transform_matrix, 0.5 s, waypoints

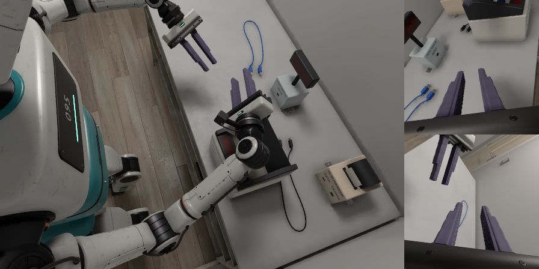R 556 117 240, 28 93 -23, 63 0 78, 36. L 509 255 154, 50 -63 -59, -86 -46 -24, 27. Base. Camera 290 -258 797, 17 38 -91, 96 -28 6
right matrix: -0.725 0.627 0.285 0.556 0.363 -0.003 0.932 0.117 0.585 0.779 -0.226 0.240; gripper: 0.036
left matrix: 0.122 -0.856 0.502 0.509 -0.628 -0.458 -0.629 0.255 0.769 -0.238 -0.593 0.154; gripper: 0.027
base: 0.000 0.000 0.000

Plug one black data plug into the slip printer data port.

right matrix: -0.725 0.627 0.285 0.555 0.363 -0.004 0.932 0.117 0.585 0.779 -0.225 0.240
left matrix: 0.122 -0.855 0.504 0.507 -0.628 -0.460 -0.628 0.256 0.769 -0.240 -0.593 0.154
base: 0.090 -0.010 -0.195
